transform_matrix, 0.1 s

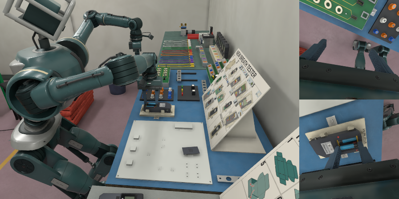R 439 28 49, 1 0 -100, -98 19 -1, 44. L 387 343 145, 0 0 -100, 0 -100 0, 110. Base. Camera 403 -881 567, 3 87 -49, 100 -6 -5
right matrix: -0.188 -0.982 0.005 0.439 -0.982 0.188 -0.001 0.028 0.000 -0.006 -1.000 0.049; gripper: 0.044
left matrix: 1.000 0.001 0.000 0.387 0.001 -1.000 0.000 0.343 0.000 0.000 -1.000 0.145; gripper: 0.110
base: 0.000 0.000 0.000

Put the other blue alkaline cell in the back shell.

right matrix: -0.187 -0.982 0.006 0.440 -0.982 0.187 -0.002 0.028 0.001 -0.007 -1.000 0.048; gripper: 0.041
left matrix: 1.000 0.001 0.001 0.387 0.001 -1.000 0.000 0.343 0.001 0.000 -1.000 0.145
